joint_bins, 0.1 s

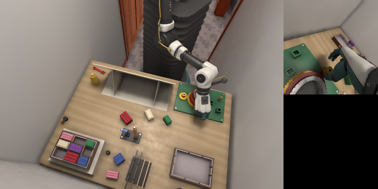R joints 14 11 83 -12 -67 40, 507 -364 84, 0 1 -100, 79 -61 -1, 51, tips 14 10 124, 24 76 125, 6 77 125, -10 40 66, -22 39 60. Torso joints 448. Base. Camera 522 -816 953, -32 30 -90, 69 72 -1

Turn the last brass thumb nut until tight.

131 129 124 129 129 128 100 128 129 128 128 128 128 128 128 128 128 128 128 128 128 128 128 128 128 128
